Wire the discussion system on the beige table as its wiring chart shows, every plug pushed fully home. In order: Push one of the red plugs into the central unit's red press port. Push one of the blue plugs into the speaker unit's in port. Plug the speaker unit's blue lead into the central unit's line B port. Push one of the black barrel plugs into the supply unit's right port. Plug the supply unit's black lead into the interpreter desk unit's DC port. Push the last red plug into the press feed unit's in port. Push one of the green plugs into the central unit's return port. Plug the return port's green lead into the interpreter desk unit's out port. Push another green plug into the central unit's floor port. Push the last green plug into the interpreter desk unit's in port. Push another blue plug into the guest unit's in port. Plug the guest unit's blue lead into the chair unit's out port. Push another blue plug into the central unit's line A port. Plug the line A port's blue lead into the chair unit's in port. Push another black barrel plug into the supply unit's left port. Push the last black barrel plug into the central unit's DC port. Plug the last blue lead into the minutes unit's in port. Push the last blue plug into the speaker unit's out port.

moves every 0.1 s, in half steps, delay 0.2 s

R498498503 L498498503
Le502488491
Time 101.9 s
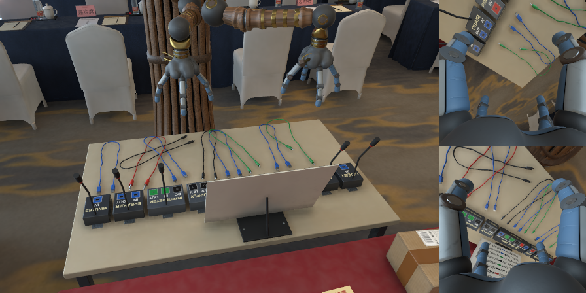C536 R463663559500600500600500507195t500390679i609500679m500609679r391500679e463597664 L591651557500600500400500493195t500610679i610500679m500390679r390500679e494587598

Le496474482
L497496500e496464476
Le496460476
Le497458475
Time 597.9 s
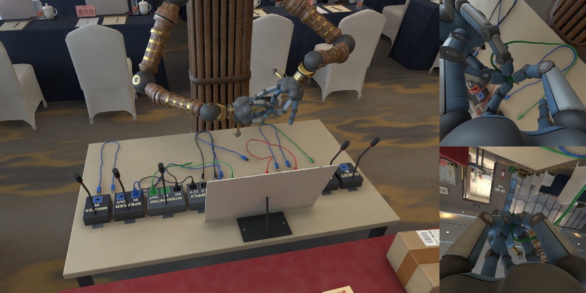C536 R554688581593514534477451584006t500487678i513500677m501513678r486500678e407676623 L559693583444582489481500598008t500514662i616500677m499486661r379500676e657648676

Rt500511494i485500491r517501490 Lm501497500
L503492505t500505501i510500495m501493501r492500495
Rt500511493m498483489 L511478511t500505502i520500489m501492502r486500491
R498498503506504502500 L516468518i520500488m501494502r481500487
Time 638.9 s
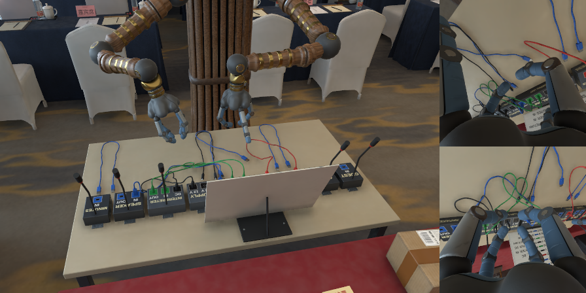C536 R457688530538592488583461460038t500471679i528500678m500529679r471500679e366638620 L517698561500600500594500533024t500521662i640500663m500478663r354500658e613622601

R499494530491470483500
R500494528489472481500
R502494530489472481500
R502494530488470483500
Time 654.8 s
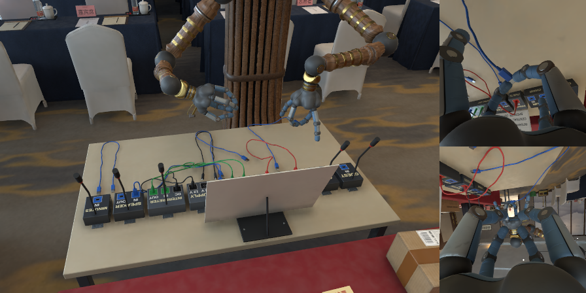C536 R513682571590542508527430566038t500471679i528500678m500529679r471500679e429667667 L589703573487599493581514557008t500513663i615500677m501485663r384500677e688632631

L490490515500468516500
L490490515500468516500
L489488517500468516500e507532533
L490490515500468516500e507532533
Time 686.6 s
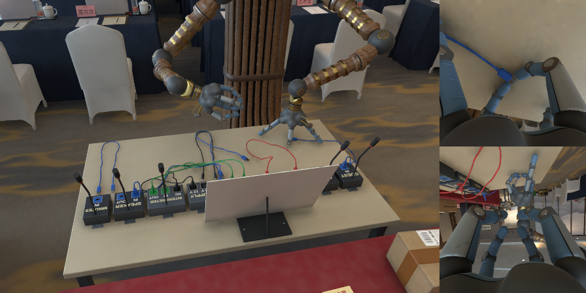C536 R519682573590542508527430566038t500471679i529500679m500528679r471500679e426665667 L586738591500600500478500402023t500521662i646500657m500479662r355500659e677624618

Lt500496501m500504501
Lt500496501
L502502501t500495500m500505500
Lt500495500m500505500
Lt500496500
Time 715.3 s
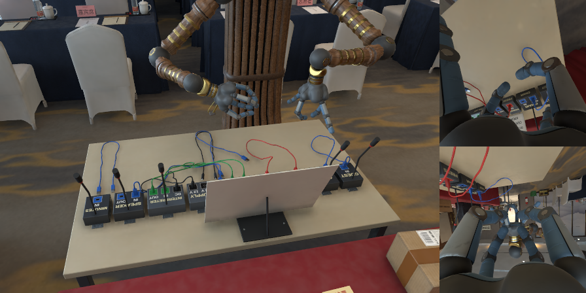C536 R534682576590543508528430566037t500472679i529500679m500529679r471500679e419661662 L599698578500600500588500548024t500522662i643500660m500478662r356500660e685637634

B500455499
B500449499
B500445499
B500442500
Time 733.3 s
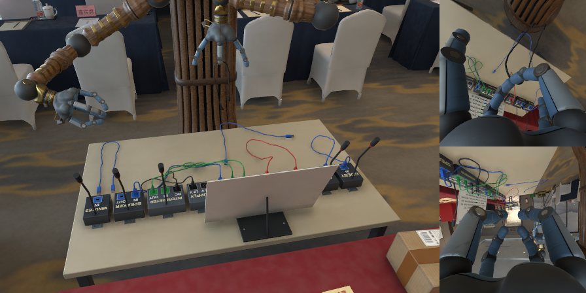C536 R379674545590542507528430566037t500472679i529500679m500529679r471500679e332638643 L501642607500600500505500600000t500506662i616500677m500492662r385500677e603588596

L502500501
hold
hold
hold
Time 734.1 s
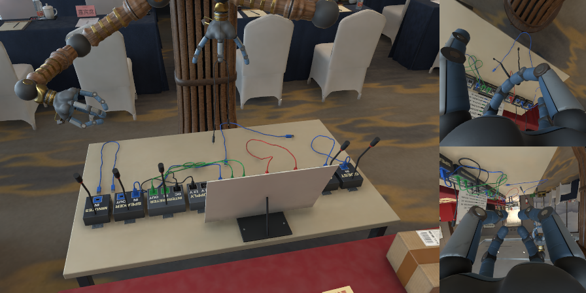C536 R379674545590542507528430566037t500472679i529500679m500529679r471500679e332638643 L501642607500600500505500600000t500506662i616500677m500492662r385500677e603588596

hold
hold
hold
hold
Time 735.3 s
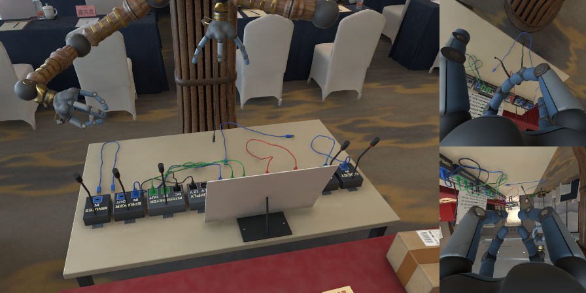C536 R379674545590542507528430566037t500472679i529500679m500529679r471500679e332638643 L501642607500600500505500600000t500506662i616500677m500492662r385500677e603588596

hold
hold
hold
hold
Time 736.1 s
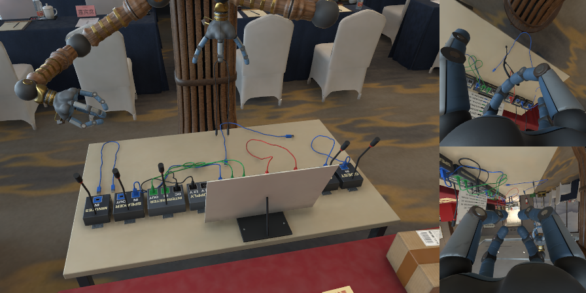C536 R379674545590542507528430566037t500472679i529500679m500529679r471500679e332638643 L501642606500600500505500600000t500506662i616500677m500492662r385500677e603588596

hold
hold
hold
hold
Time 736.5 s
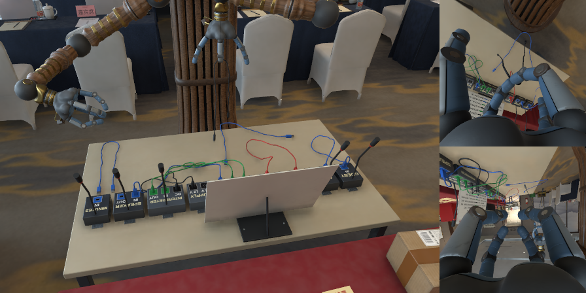C536 R379674545590542507528430566037t500472679i529500679m500529679r471500679e332638643 L501642607500600500505500600000t500506662i616500677m500492662r385500677e603588596

hold
hold
hold
hold
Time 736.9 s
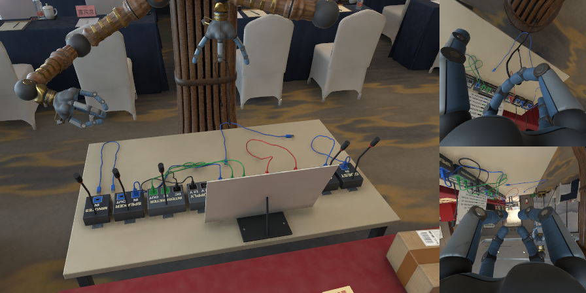C536 R379674545590542507528430566037t500472679i529500679m500529679r471500679e332638643 L501642607500600500505500600000t500506662i616500677m500492662r385500677e603588596

hold
hold
hold
hold
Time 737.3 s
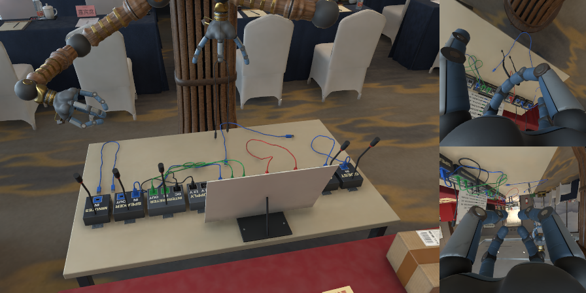C536 R379674545590542507528430566037t500472679i529500679m500529679r471500679e332638643 L501642606500600500505500600000t500506662i616500677m500492662r385500677e603588596

hold
hold
hold
hold
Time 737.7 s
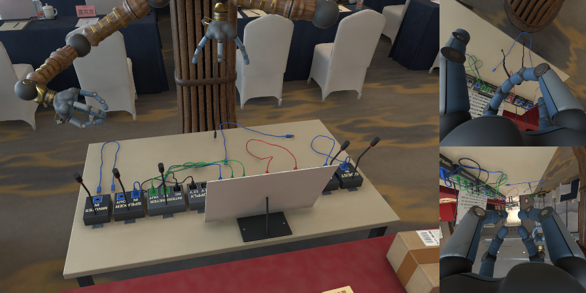C536 R379674545590542507528430566037t500472679i529500679m500529679r471500679e332638643 L501642607500600500505500600000t500506662i616500677m500492662r385500677e603588596

hold
hold
hold
hold
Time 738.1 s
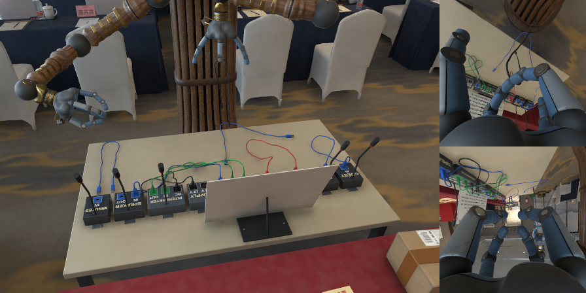C536 R379674545590542507528430566037t500472679i529500679m500529679r471500679e332638643 L501642607500600500505500600000t500506662i616500677m500492662r385500677e603588596

hold
hold
hold
hold
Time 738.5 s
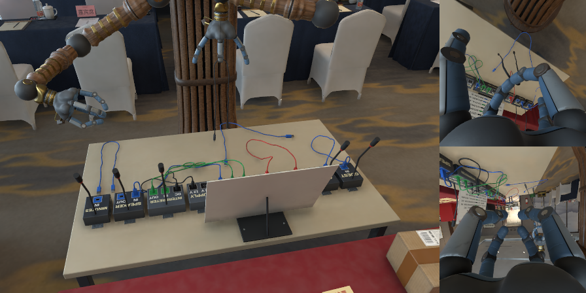C536 R379674545590542507528430566037t500472679i529500679m500529679r471500679e332638643 L501642606500600500505500600000t500506662i616500677m500492662r385500677e603588596

hold
hold
hold
hold
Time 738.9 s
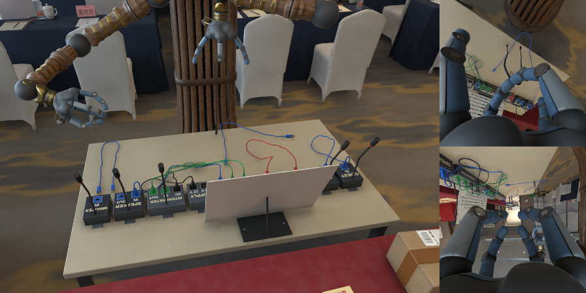C536 R379674545590542507528430566037t500472679i529500679m500529679r471500679e332638643 L501642607500600500505500600000t500506662i616500677m500492662r385500677e603588596

hold
hold
hold
hold
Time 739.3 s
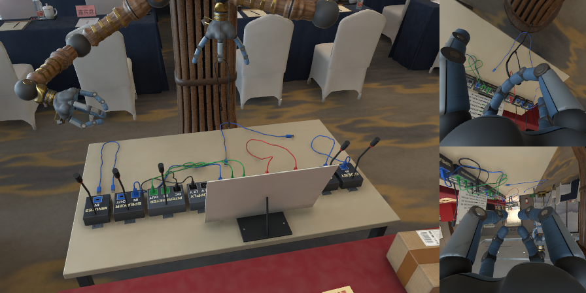C536 R379674545590542507528430566037t500472679i529500679m500529679r471500679e332638643 L501642607500600500505500600000t500506662i616500677m500492662r385500677e603588596

hold
hold
hold
hold
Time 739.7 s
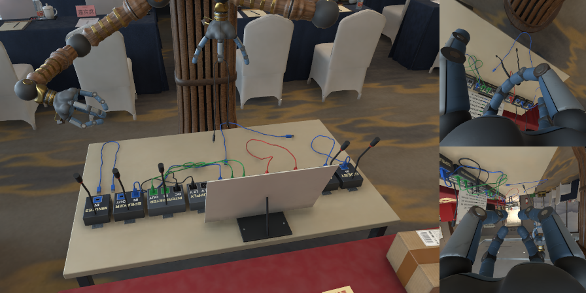C536 R379674545590542507528430566037t500472679i529500679m500529679r471500679e332638643 L501642606500600500505500600000t500506662i616500677m500492662r385500677e603588596

hold
hold
hold
hold
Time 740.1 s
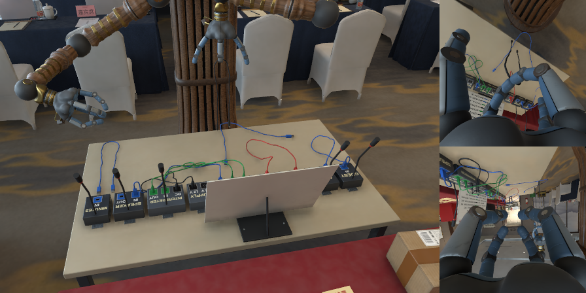C536 R379674545590542507528430566037t500472679i529500679m500529679r471500679e332638643 L501642607500600500505500600000t500506662i616500677m500492662r385500677e603588596

hold
hold
hold
hold
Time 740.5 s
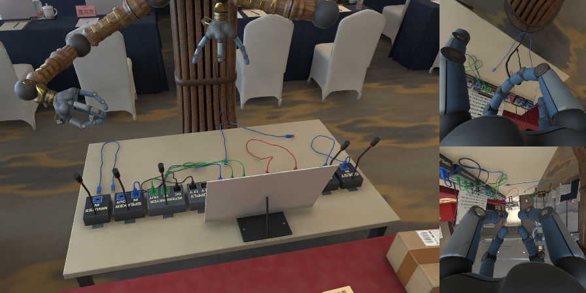C536 R379674545590542507528430566037t500472679i529500679m500529679r471500679e332638643 L501642607500600500505500600000t500506662i616500677m500492662r385500677e603588596

hold
hold
hold
hold
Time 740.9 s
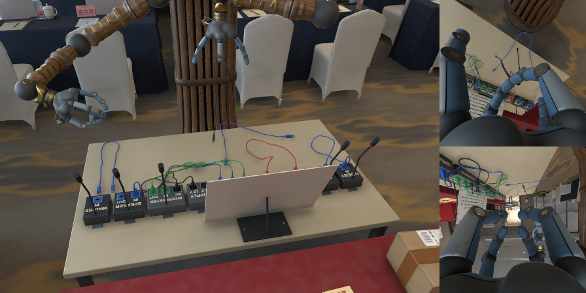C536 R379674545590542507528430566037t500472679i529500679m500529679r471500679e332638643 L501642607500600500505500600000t500506662i616500677m500492662r385500677e603588596

hold
hold
hold
hold
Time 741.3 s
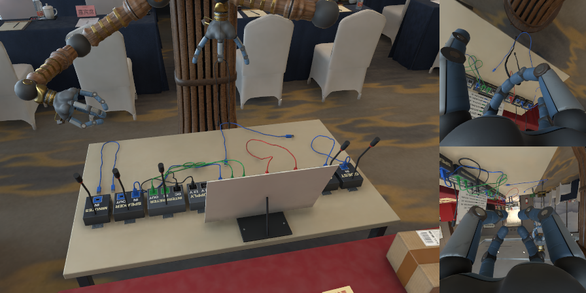C536 R379674545590542507528430566037t500472679i529500679m500529679r471500679e332638643 L501642607500600500505500600000t500506662i616500677m500492662r385500677e603588596

hold
hold
hold
hold
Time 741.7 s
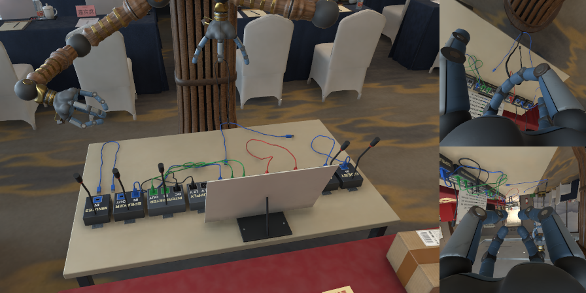C536 R379674545590542507528430566037t500472679i529500679m500529679r471500679e332638643 L501642607500600500505500600000t500506662i616500677m500492662r385500677e603588596

hold
hold
hold
hold
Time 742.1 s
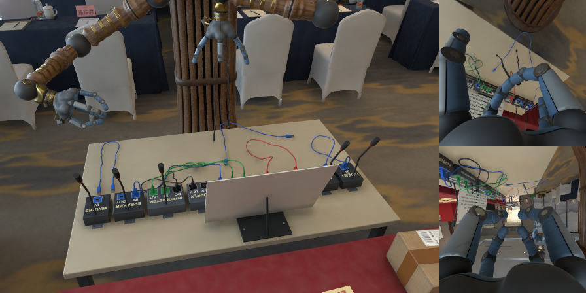C536 R379674545590542507528430566037t500472679i529500679m500529679r471500679e332638643 L501642606500600500505500600000t500506662i616500677m500492662r385500677e603588596

hold
hold
hold
hold
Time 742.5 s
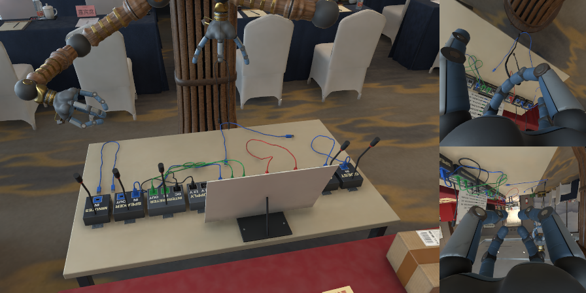C536 R379674545590542507528430566037t500472679i529500679m500529679r471500679e332638643 L501642607500600500505500600000t500506662i616500677m500492662r385500677e603588596

hold
hold
hold
hold
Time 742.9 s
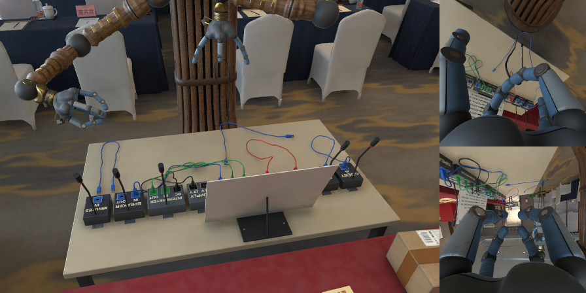C536 R379674545590542507528430566037t500472679i529500679m500529679r471500679e332638643 L501642607500600500505500600000t500506662i616500677m500492662r385500677e603588596

hold
hold
hold
hold
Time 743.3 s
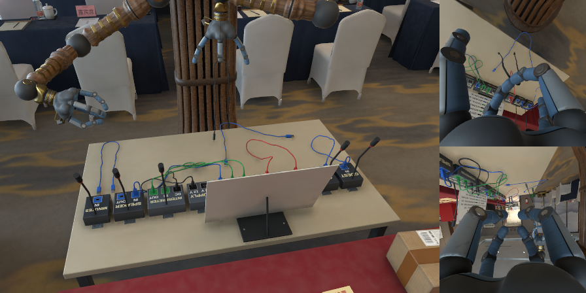C536 R379674545590542507528430566037t500472679i529500679m500529679r471500679e332638643 L501642606500600500505500600000t500506662i616500677m500492662r385500677e603588596

hold
hold
hold
hold
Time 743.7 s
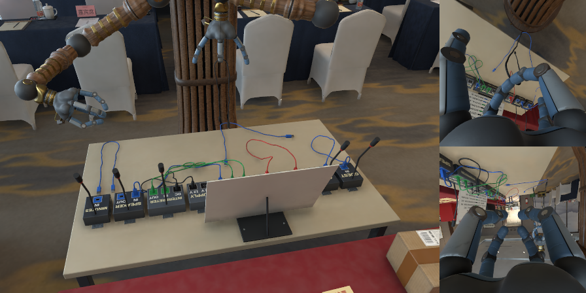C536 R379674545590542507528430566037t500472679i529500679m500529679r471500679e332638643 L501642607500600500505500600000t500506662i616500677m500492662r385500677e603588596

hold
hold
hold
hold
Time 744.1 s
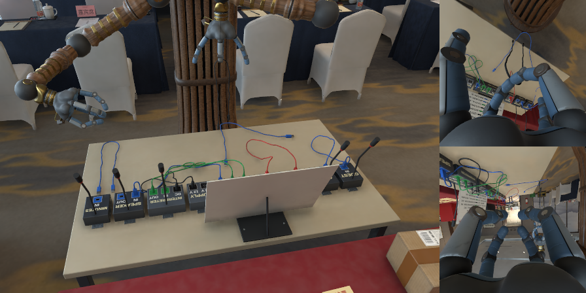C536 R379674545590542507528430566037t500472679i529500679m500529679r471500679e332638643 L501642607500600500505500600000t500506662i616500677m500492662r385500677e603588596

hold
hold
hold
hold
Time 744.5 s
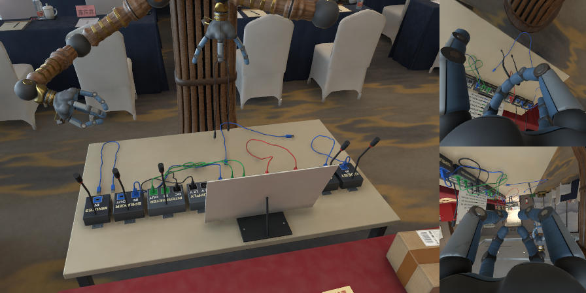C536 R379674545590542507528430566037t500472679i529500679m500529679r471500679e332638643 L501642606500600500505500600000t500506662i616500677m500492662r385500677e603588596

hold
hold
hold
hold
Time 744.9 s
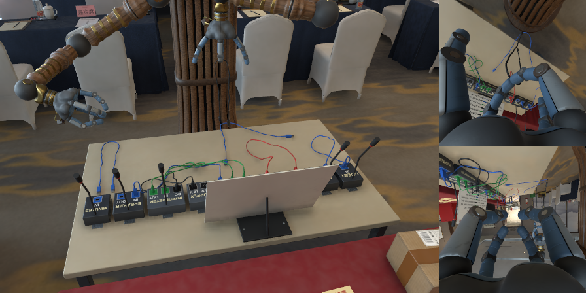C536 R379674545590542507528430566037t500472679i529500679m500529679r471500679e332638643 L501642607500600500505500600000t500506662i616500677m500492662r385500677e603588596

hold
hold
hold
hold
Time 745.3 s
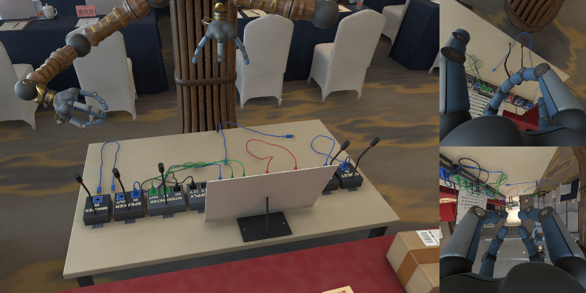C536 R379674545590542507528430566037t500472679i529500679m500529679r471500679e332638643 L501642607500600500505500600000t500506662i616500677m500492662r385500677e603588596

hold
hold
hold
hold
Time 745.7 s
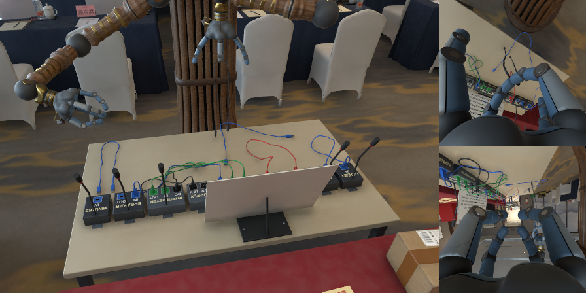C536 R379674545590542507528430566037t500472679i529500679m500529679r471500679e332638643 L501642606500600500505500600000t500506662i616500677m500492662r385500677e603588596

hold
hold
hold
hold
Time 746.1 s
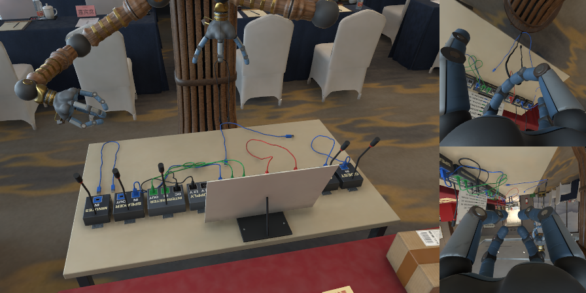C536 R379674545590542507528430566037t500472679i529500679m500529679r471500679e332638643 L501642607500600500505500600000t500506662i616500677m500492662r385500677e603588596

hold
hold
hold
hold
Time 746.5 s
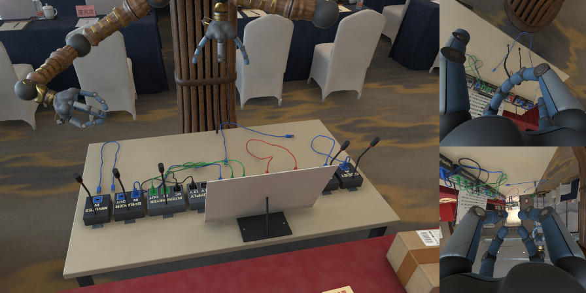C536 R379674545590542507528430566037t500472679i529500679m500529679r471500679e332638643 L501642607500600500505500600000t500506662i616500677m500492662r385500677e603588596

hold
hold
hold
hold
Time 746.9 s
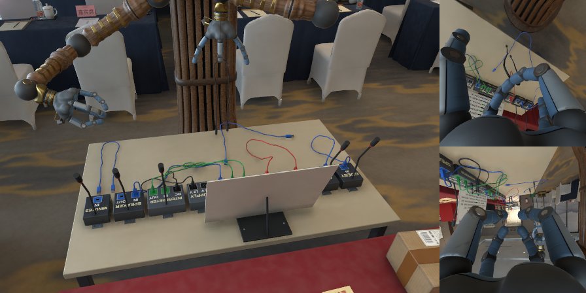C536 R379674545590542507528430566037t500472679i529500679m500529679r471500679e332638643 L501642607500600500505500600000t500506662i616500677m500492662r385500677e603588596

hold
hold
hold
hold
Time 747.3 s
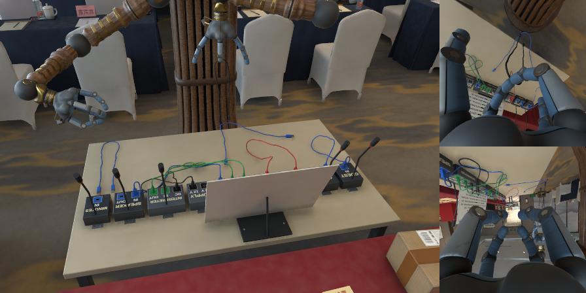C536 R379674545590542507528430566037t500472679i529500679m500529679r471500679e332638643 L501642607500600500505500600000t500506662i616500677m500492662r385500677e603588596

hold
hold
hold
hold
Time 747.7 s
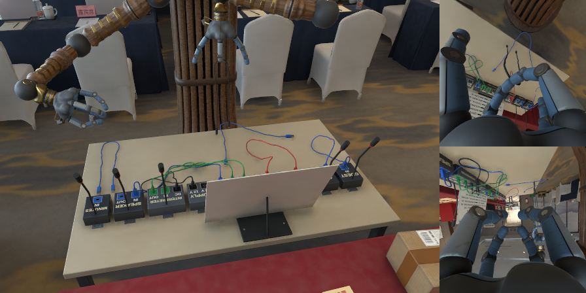C536 R379674545590542507528430566037t500472679i529500679m500529679r471500679e332638643 L501642607500600500505500600000t500506662i616500677m500492662r385500677e603588596

hold
hold
hold
hold
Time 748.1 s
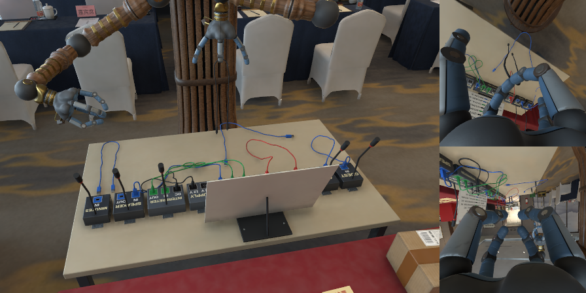C536 R379674545590542507528430566037t500472679i529500679m500529679r471500679e332638643 L501642607500600500505500600000t500506662i616500677m500492662r385500677e603588596

hold
hold
hold
hold
